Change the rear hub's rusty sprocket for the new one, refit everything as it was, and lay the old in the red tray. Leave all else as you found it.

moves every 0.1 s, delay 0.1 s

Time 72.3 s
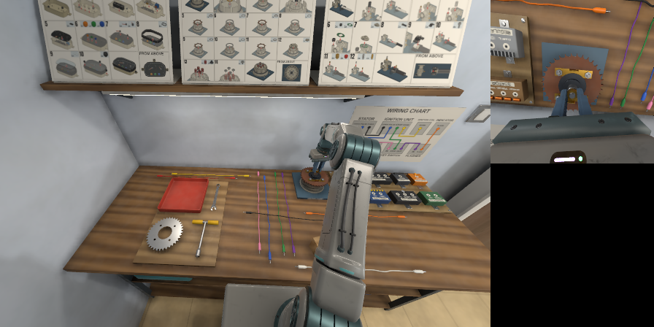C542 R591665419500600500403500476018e569576340 E502541

R500500499500444501500
R500500500500444500500
R500500500499444500500
R499500499499444500500
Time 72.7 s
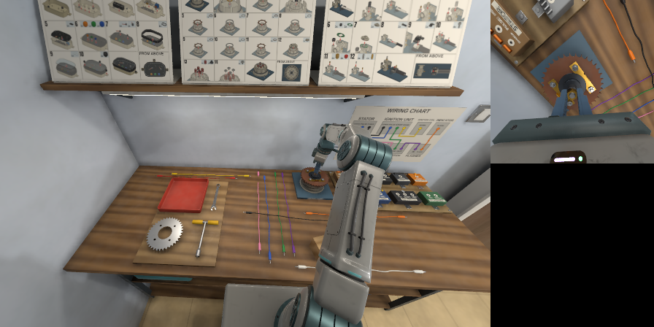C542 R591665419500600500453500412018e574576338 E502541

R499500499500444500500
R499500499500444501500
R499500499499445501500
R499500499499445500500
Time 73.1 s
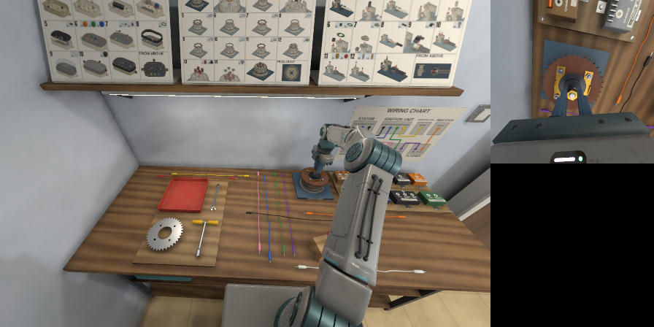C542 R591665419500600500533500406018e579578336 E502541

R499500499499448500500
R499500499499467501500
R500500499499488501500
R500500499500498500500
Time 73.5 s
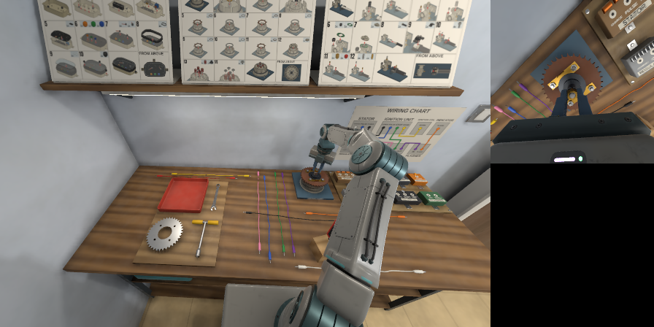C542 R591665419500600500580500440018e583579335 E502541

R499500499500500500500
hold
R499500499500501500510
R499500499500503500509
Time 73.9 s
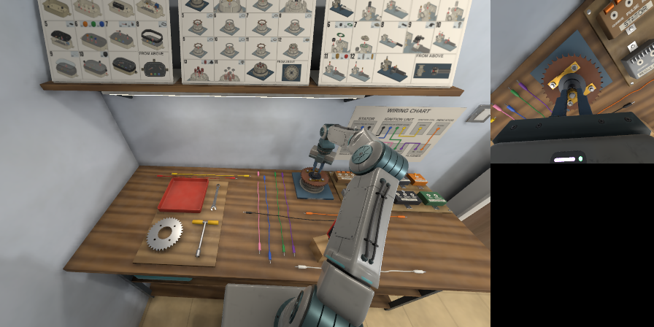C542 R591665419500600500581500441018e583579335 E502541

R500500500500506500500
R500500500499516500500
R500500500500527500500
R500500500500540500500
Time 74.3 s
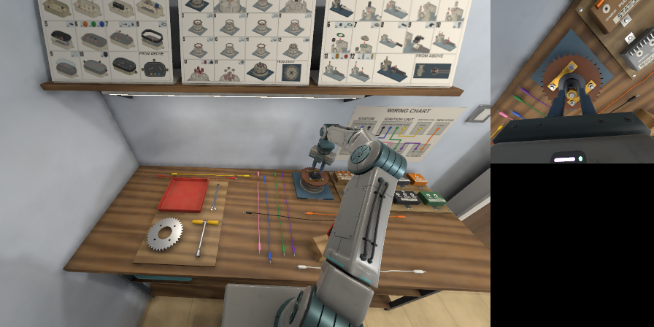C542 R591665419500600500569500428027e582579335 E502541

R500499500500551500500
R500499500500555500500
R500500500500556500500
R500500500500556500500
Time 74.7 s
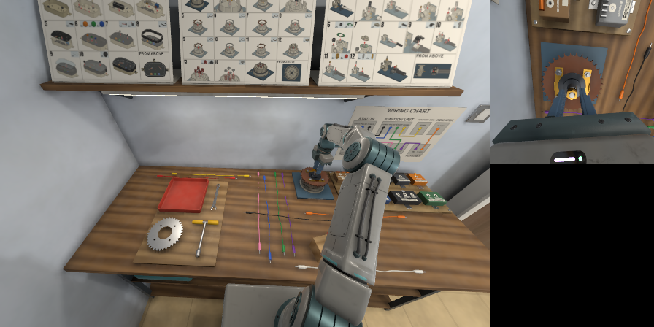C542 R591665419500600500503500400027e578577337 E502541

R500500500500556499500
R500499500500556499500
R500499500500556500500
R501500500500556500500
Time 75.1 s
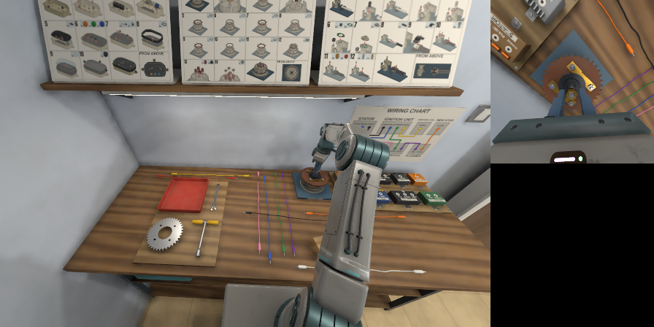C542 R591665419500600500436500423027e573576338 E502541

R500501500500555500500
R499500500500555500500
R500500500500556500500
R501500500500556500500
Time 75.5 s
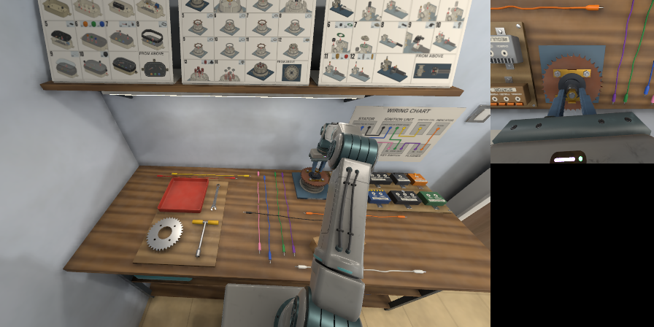C542 R591665419499600500400499506027e568575340 E502541

R500500500500556499500
R500500499500556499500
R500500500500556500500
R500500500500556500500
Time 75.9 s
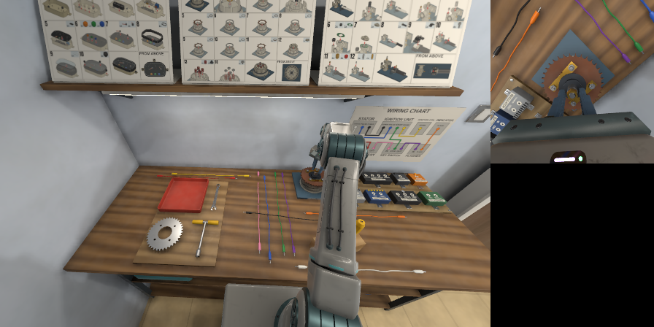C542 R591665419500600500437500578027e562575342 E502541

R500500500500555500500
R500500500500555500500
R500500500500556500500
R500500500500556500500
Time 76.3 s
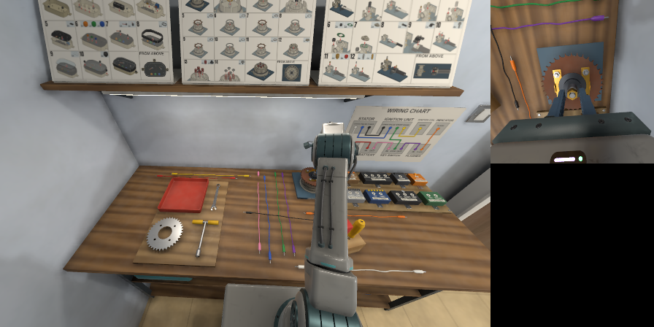C542 R591665419499600500514500599027e557577344 E502541

R500500500500554499500
R500500500500547499500
R500500500500538500500
R500500499500529500500
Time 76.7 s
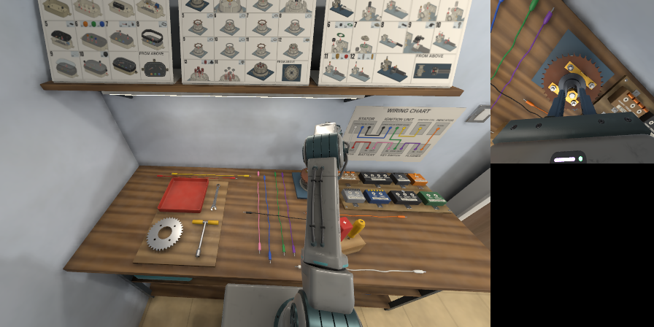C542 R591665419500600500577500564027e553578346 E502541

R500500499500522500473
hold
R500500500500498500500
R500499500500485500500
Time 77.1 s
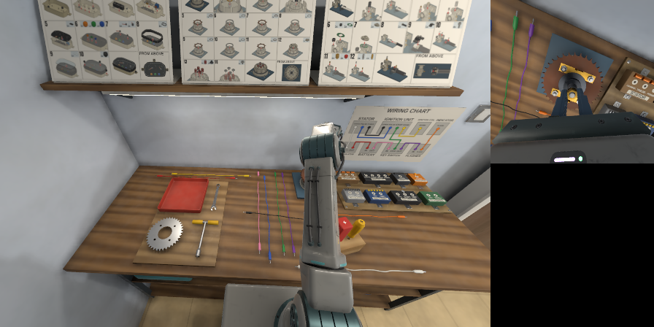C542 R591665419500600500591500542018e551579346 E502541

R500499500500473500500
R500499500500459500500
R500499500500449500500
R500499500500445500500
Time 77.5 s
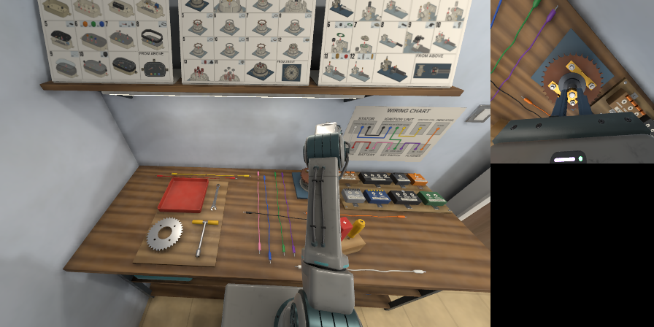C542 R591665419500600500561500579018e553578345 E502541

R499499500500444501500
R499499500500444501500
R499499500500445501500
R499500499500445500500
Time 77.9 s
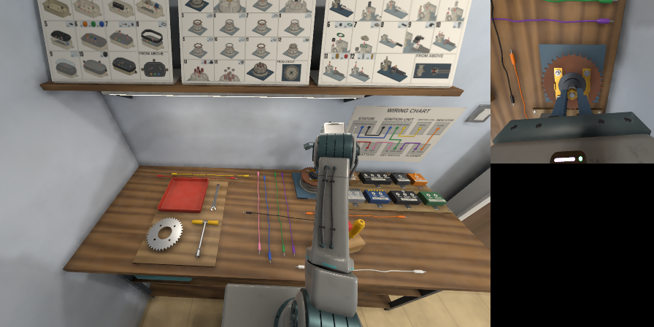C542 R591665419500600500484500599018e558576343 E502541

R499500499500444500500
R499500499499444501500
R499500499499444501500
R499500499499444500500
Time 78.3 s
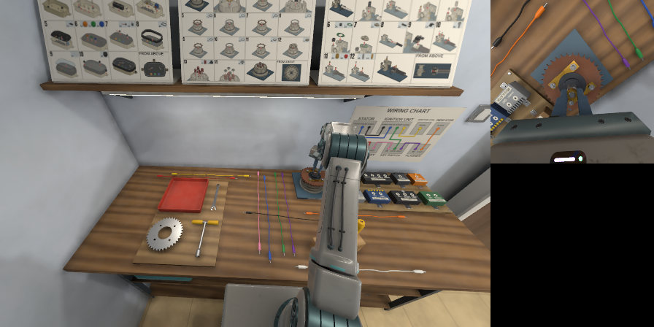C542 R591665419500600500416500555018e563575342 E502541

R500500499499444500500
R500500498499444500500
R500500498499444500500
R500500499499444500500
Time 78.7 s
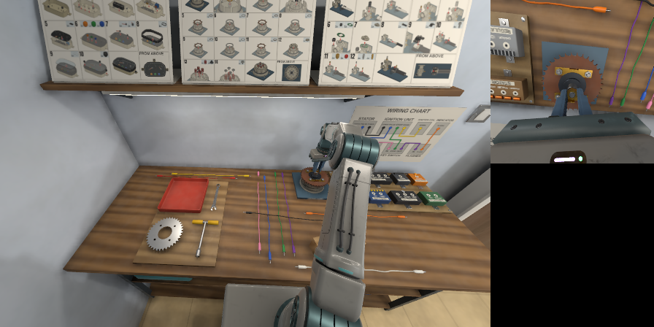C542 R591665419500600501401500485018e568575340 E502541

R500500499499445500500
R500500499499445500500
R500500499499444500500
R500500499499444500500e516504495
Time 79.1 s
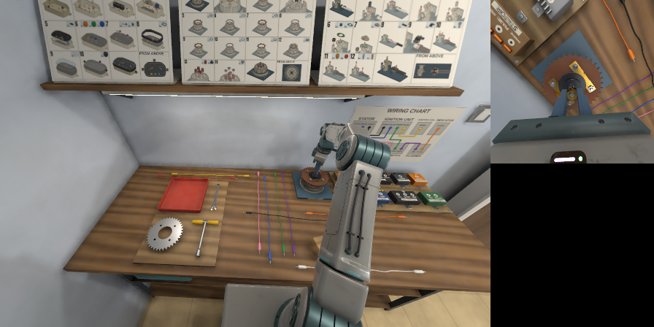C542 R591665419500600500452500412018e573576338 E502541

R500500499499444501500
R500500499500444501500
R500500499500444500500
R500500500500444500500
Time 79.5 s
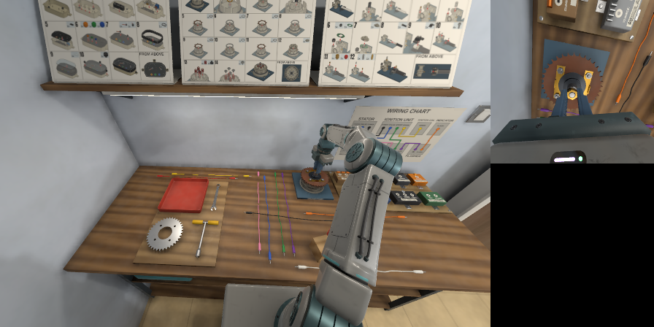C542 R591665419500600500523500403018e579578336 E502541

R500500500500448500500
R500500500500467500500
hold
hold
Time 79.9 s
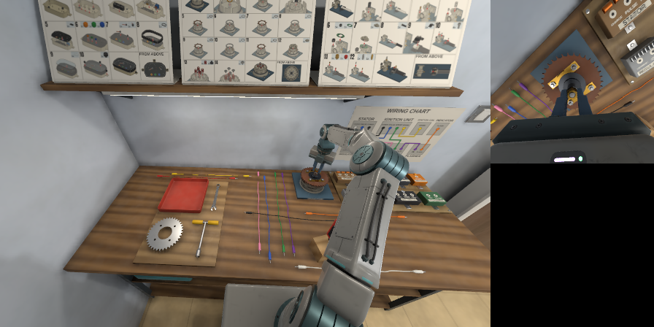C542 R591665419500600500581500441018e583579335 E502541

hold
R500500500499502500510
R500500500500506500509
R500500500500516500500
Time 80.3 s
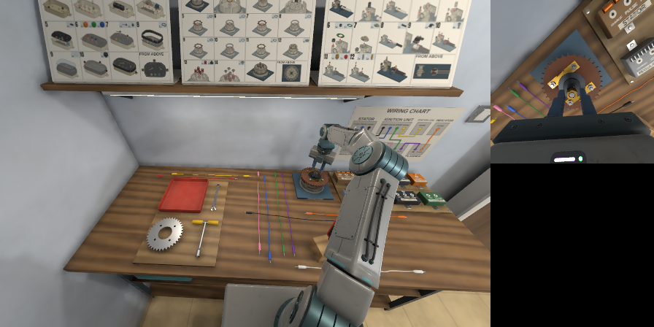C542 R591665419500600500579500439028e583580335 E502541

R500499500500528500500
R500499500500540500500
R500500500500550500500
R500500500500555500500
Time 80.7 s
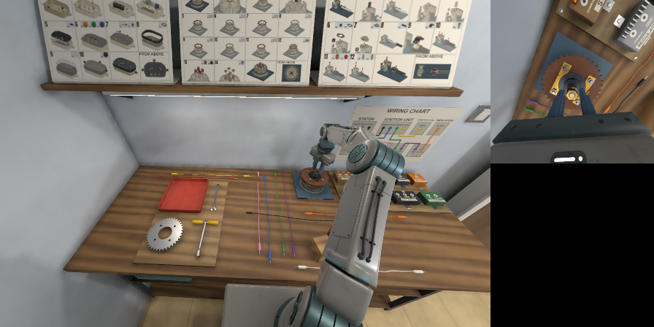C542 R591665419500600500543500410027e581579336 E502541

R499500500500556500500
R500500500500556500500
R500499500500556499500
R500499500500556499500
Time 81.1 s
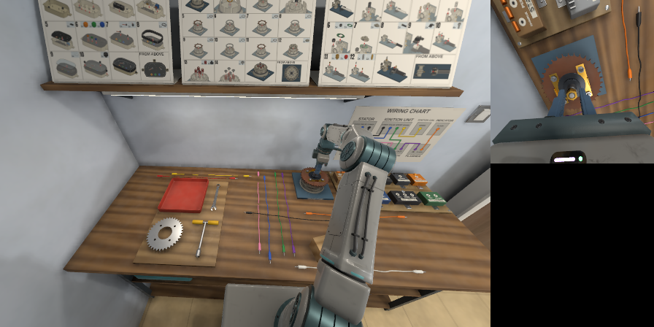C542 R591665419499600500462500407027e576577337 E502541

R500500500500556500500
R500500500500556500500
R500500500500556500500
R500500500500555500500
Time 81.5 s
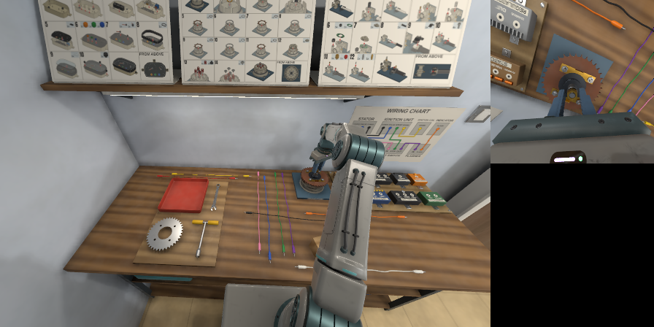C542 R591665419500600500406500465027e570576339 E502541

R500500499500555500500
R500500500500556499500
R500500500500556499500
R500500500500556500500
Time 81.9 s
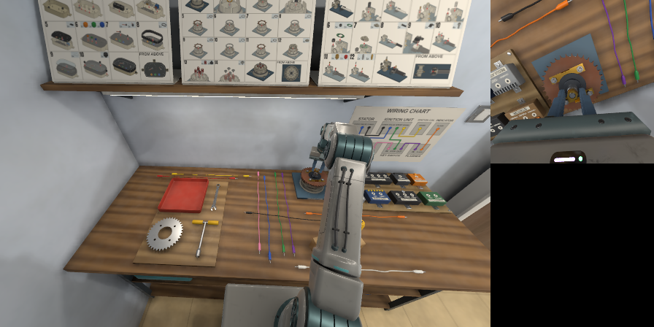C542 R591665419500600500411500545027e565575341 E502541

R500500500500556500500
R500500500500556500500
R500500500500556500500
R500500499500556500500
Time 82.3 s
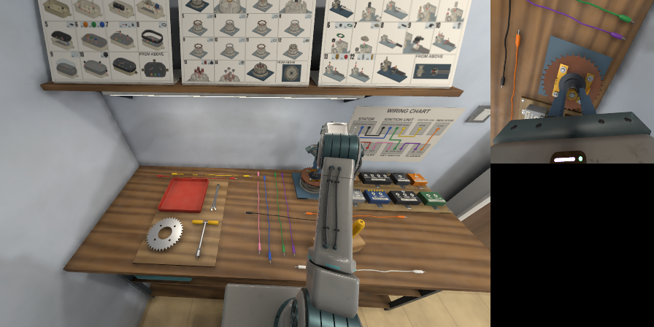C542 R591665419500600500473500596027e560576343 E502541

R500500500500555499500
R500500500500556499500
R500500500500554500500
R500500500500547500500
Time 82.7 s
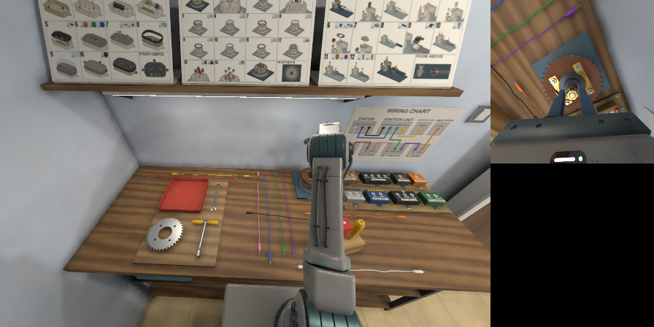C542 R591665419500600500553500585027e555577345 E502541

R501500500500538500500
R500500500500529500500
R500500500500522499473
hold
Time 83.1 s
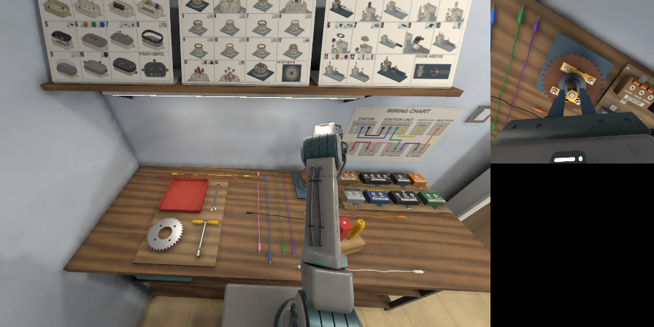C542 R591665419499600500588501547027e552579346 E502541

R500500500501498500500
R500500500501484500500
R500500500500473500500
R500500500500460500500
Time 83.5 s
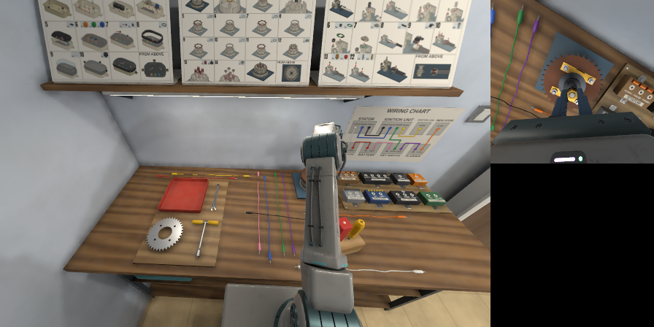C542 R591665419500600500584500555018e551578346 E502541

R500500500500449500500
R500499500500445500500
R500499500500444501500
R500499500499444501500
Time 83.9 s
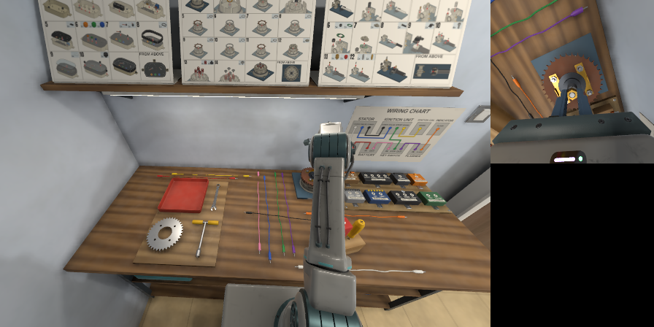C542 R591665419500600500525500597018e555577344 E502541

R499500499500444500500
R499500499500444500500
R499500499499444500500
R500500499499445500500
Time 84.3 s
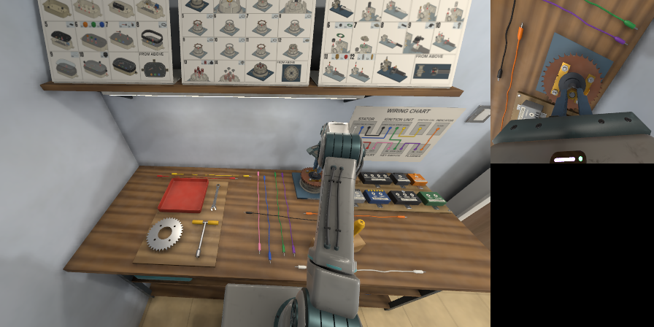C542 R591665419500600501445500584018e560575342 E502541

R500500499499444500500
R500500499499444500500
R500500499499444500500
R500500499499444500500
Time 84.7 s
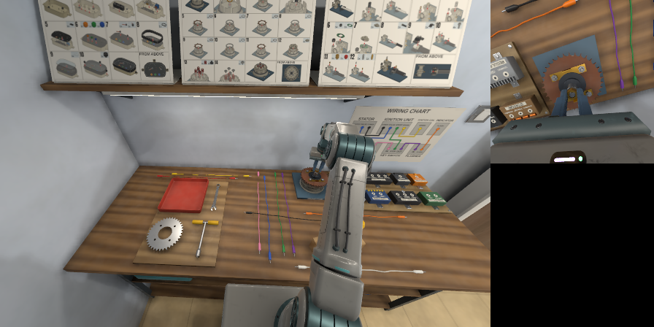C542 R591665419500600501401500516018e566575340 E502541

R500500499499444500500
R500500499499445500500
R500500499499445500500
R500500499499444500500
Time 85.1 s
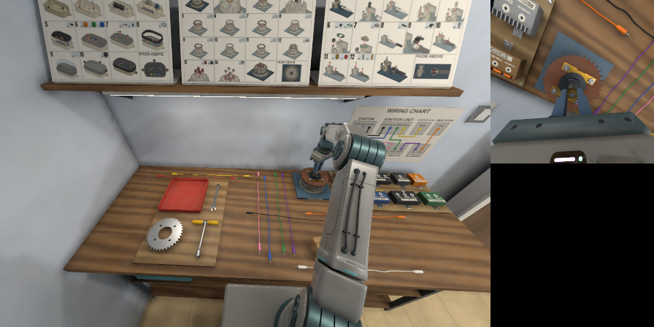C542 R591665419500600500415500447018e571575339 E502541

R500500499499444500500
R500500499499444500500
R500500499500444501500
R500500499499444501500
